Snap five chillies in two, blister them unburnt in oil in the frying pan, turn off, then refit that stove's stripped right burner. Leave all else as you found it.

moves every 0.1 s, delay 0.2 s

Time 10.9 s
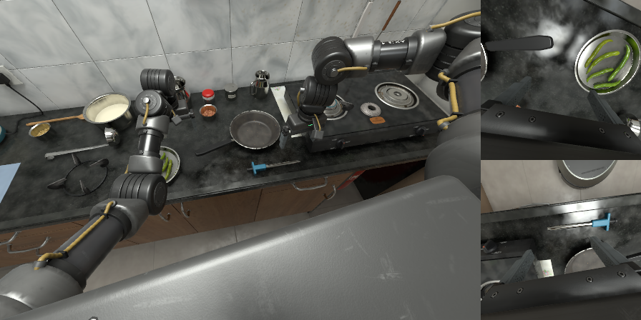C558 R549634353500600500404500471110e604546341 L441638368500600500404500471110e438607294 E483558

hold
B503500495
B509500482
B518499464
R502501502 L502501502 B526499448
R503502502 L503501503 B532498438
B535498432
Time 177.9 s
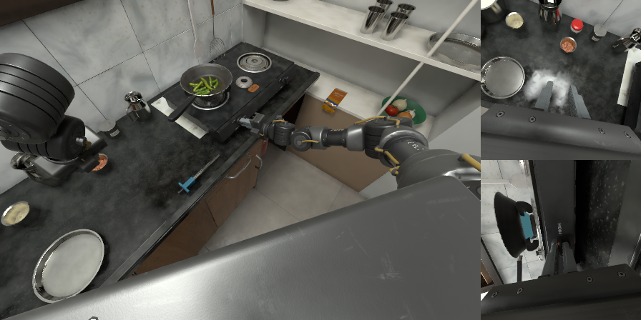C558 R500655398427533560536593492009e596598329 L401603313458586527554500584031e389500287 E483558

hold
hold
hold
hold
hold
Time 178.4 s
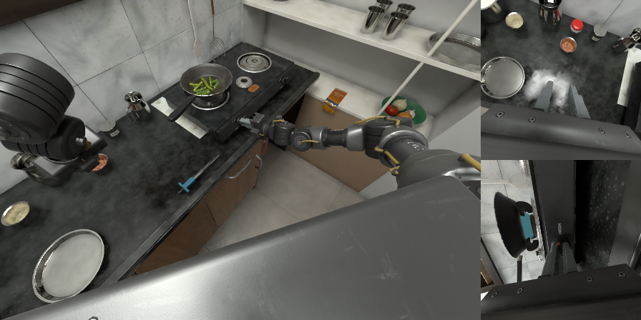C558 R500655398427533560536593492009e596598329 L401603313458586527554500584031e389500287 E483558

hold
hold
hold
hold
hold
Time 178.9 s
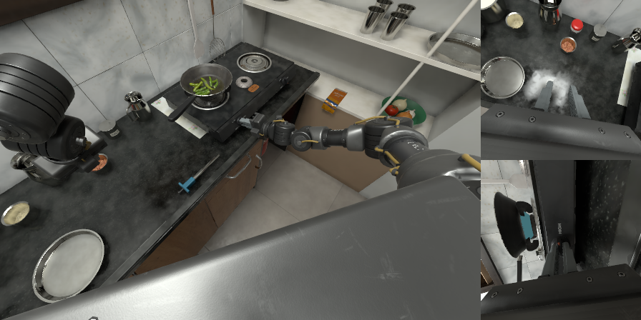C558 R500655398427533560536593492009e596598329 L401603313458586527554500584031e389500287 E483558

hold
hold
hold
hold
hold
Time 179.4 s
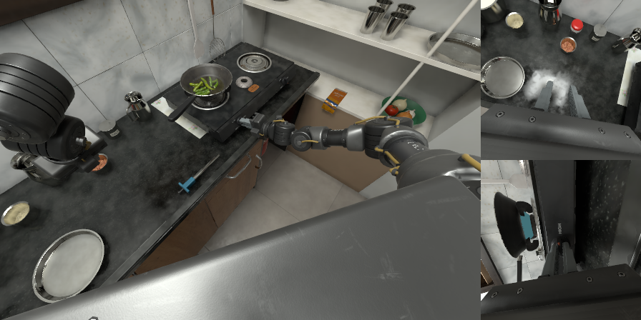C558 R500655398427533560536593492009e596598329 L401603313458586527554500584031e389500287 E483558

hold
hold
hold
hold
hold
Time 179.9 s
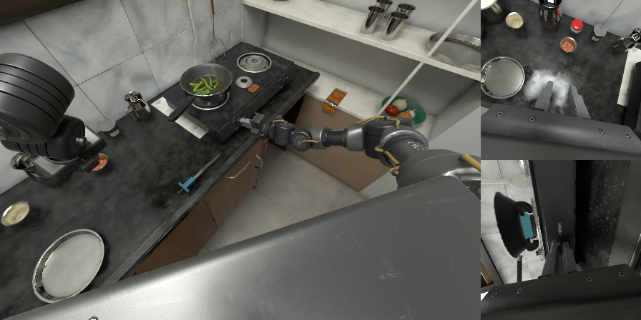C558 R500655398427533560536593492009e596598329 L401603313458586527554500584031e389500287 E483558

hold
hold
hold
hold
hold
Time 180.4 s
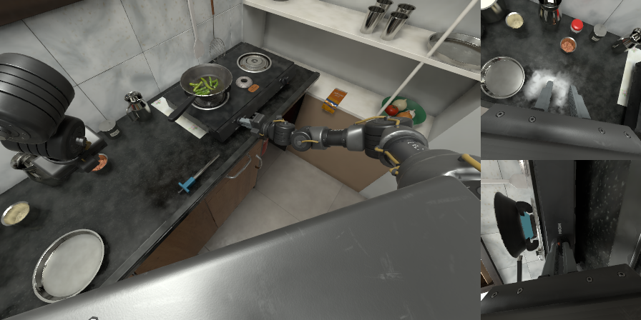C558 R500655398427533560536593492009e596598329 L401603313458586527554500584031e389500287 E483558

hold
hold
hold
hold
hold
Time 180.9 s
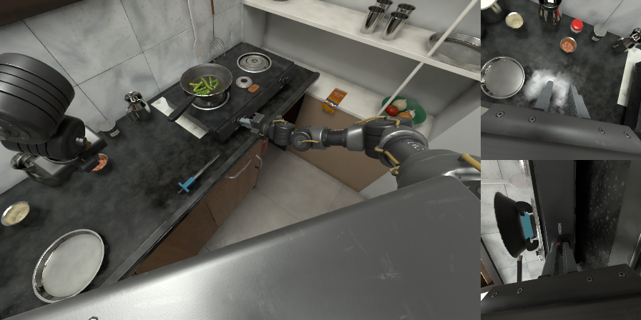C558 R500655398427533560536593492009e596598329 L401603313458586527554500584031e389500287 E483558

hold
hold
hold
hold
hold
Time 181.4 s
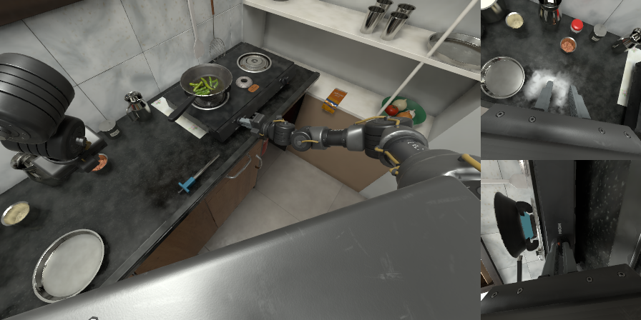C558 R500655398427533560536593492009e596598329 L401603313458586527554500584031e389500287 E483558

hold
hold
hold
hold
hold
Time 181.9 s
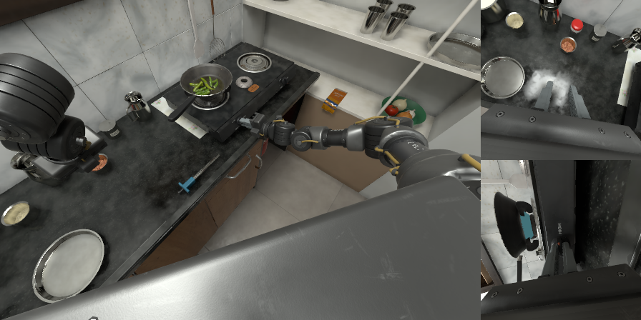C558 R500655398427533560536593492009e596598329 L401603313458586527554500584031e389500287 E483558

hold
hold
hold
hold
hold
